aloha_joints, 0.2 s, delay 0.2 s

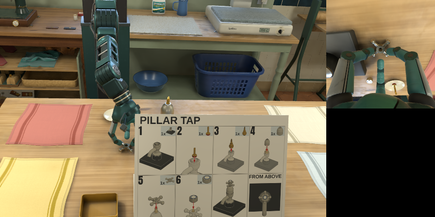R joints 2 29 50 37 -56 114, 570 43 31, 0 0 -100, -65 -76 0, 29, tips 0 -26 153, 22 13 152, -15 9 150. Torso joints 818. Base. Camera 1394 -32 716, -81 19 -55, 19 98 7
[0.027, 0.500, 0.865, 0.649, -0.986, 1.987, 0.20, 0.000, -0.026, 0.153, 0.022, 0.013, 0.152, -0.015, 0.009, 0.150, 0.818, 0.000, 0.000, 0.000]

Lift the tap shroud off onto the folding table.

[0.003, 0.433, 1.340, 0.529, -1.308, 2.219, 0.27, 0.000, -0.029, 0.153, 0.026, 0.015, 0.152, -0.025, 0.015, 0.152, 0.818, 0.000, 0.000, 0.000]
